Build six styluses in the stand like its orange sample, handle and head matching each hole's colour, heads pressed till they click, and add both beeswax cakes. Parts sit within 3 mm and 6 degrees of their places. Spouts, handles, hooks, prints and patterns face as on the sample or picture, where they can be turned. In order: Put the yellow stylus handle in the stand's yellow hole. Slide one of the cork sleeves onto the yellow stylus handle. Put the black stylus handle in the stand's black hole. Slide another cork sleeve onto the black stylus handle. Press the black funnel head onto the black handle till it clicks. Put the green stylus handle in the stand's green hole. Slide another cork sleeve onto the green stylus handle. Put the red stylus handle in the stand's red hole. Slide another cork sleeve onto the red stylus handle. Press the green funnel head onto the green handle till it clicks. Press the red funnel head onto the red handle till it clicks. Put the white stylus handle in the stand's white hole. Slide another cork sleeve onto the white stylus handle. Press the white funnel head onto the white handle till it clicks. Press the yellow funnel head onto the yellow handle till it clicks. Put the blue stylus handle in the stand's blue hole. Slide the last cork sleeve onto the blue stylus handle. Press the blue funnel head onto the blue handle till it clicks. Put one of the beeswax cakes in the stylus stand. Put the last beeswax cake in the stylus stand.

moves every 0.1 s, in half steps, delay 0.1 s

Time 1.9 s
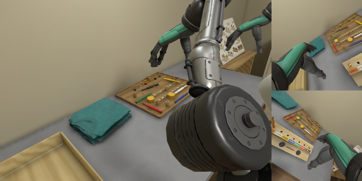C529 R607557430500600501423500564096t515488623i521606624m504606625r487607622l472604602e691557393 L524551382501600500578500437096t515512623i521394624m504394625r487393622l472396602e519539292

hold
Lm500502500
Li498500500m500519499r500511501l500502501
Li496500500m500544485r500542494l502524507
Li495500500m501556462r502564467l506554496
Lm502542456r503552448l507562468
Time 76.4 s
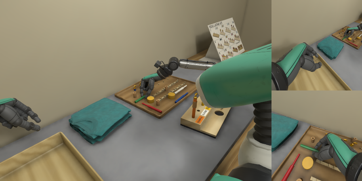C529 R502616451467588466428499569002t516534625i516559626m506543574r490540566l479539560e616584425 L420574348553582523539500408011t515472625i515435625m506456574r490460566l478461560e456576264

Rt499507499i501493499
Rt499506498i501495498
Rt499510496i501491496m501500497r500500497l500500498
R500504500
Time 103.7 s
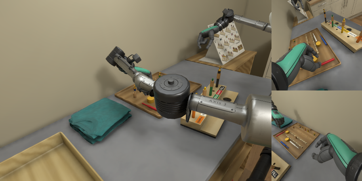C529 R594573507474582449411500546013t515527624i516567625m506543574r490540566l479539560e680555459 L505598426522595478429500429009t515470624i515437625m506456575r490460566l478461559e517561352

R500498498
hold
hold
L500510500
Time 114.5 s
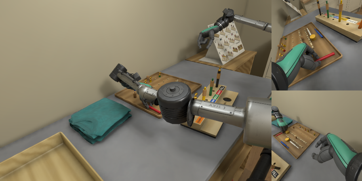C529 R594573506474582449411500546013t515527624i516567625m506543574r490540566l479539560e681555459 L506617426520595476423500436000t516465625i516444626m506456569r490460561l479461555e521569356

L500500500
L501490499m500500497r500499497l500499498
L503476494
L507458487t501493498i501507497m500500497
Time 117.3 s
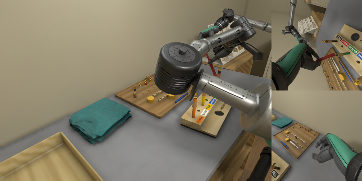C529 R594573506474582449411500546013t515527624i516567625m506543574r490540566l479539560e681555459 L581570437447571546434500425001t515465624i516444626m507456567r490459560l479460554e522537350

L545546510525494529500
L530560505525496529500
L516564502523496527500e540506548
L506562500521496525500e539508543
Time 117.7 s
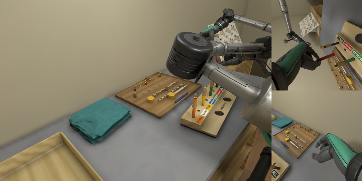C529 R594573506474582449411500546013t515527624i516567625m506543574r490540566l479539560e681555459 L589580439432549554437500422001t515465624i516444626m507456567r490459560l479460554e531537362

L504558499518496522500
L501550499512498516500t502495499
L500534500507498510500t502494499l500500501
L500518500
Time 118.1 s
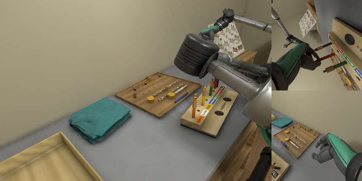C529 R594573506474582449411500546013t515527624i516567625m506543574r490540566l479539560e681555459 L589590439425533557439500421001t516465624i516444626m507456567r490459560l479460554e536539367

L501506499501500501500
hold
hold
L500500503499500501500
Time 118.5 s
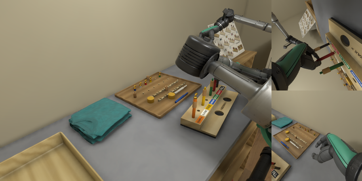C529 R594573506474582449411500546013t515527624i516567625m506543574r490540566l479539560e681555459 L589592439424531557440500420001t516466625i516444626m507456567r490459560l479460555e537540369

L501500504497500503500
L503502506497500503500
L503504506497500503500
L500508503
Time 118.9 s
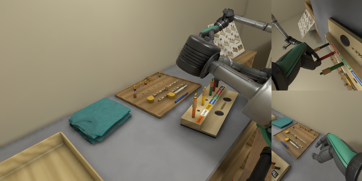C529 R594573506474582449411500546013t515527624i516567625m506543574r490540566l479539560e681555459 L590593440424530557440498420001t516466625i516444626m507456567r490459560l479460555e538540370

L500506500t500495498m500501501r500500501
L501506499
L501504499
L500502500
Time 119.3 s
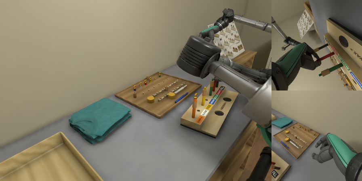C529 R594573506474582449411500546013t515527624i516567625m506543574r490540566l479539560e680555459 L590594440423530557440497420001t516466624i516444626m507457568r490459561l479460555e539541370

hold
hold
L500504500
L500510500
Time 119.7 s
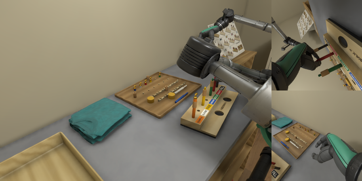C529 R594573506474582449411500546013t515527624i516567625m506543574r490540566l479539560e681555459 L590594440423530557440497420001t516466624i516444626m507457568r490459561l479460555e539541370

L500516500
L500520500e500520506
L500520500e493528504
L500518500e496528504
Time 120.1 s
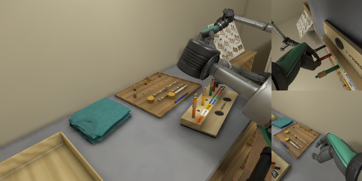C529 R594573506474582449411500546013t515527624i516567625m506543574r490540566l479539560e681555459 L590598440423530557440497420001t516466624i516444626m507457568r490459561l479460555e539544371

L499516499e497518503
L500510500e499508501
hold
L501500499
